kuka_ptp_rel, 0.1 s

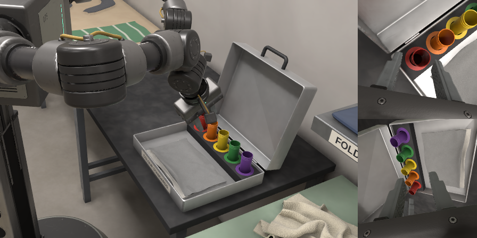R joints 112 43 -110 112 -50 5 36, 562 -188 282, 29 41 -87, -74 -48 -47, 36. L joints 94 29 -111 113 -56 -31 -30, 564 151 145, 48 -16 -87, -32 -95 0, 46. Torso joints 799. Base. Camera 486 -1074 863, 0 84 -55, 100 3 6

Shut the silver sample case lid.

R: PTP_REL {A1 -0.18, A2 -2.33, A3 0.45, A4 -2.46, A5 2.61, A6 0.42, A7 -0.02}
L: PTP_REL {A1 1.04, A2 3.78, A3 -0.20, A4 3.19, A5 -0.16, A6 -0.02, A7 -0.88}
L: GRIP(85.5)
SET_torso({t1 0.9})
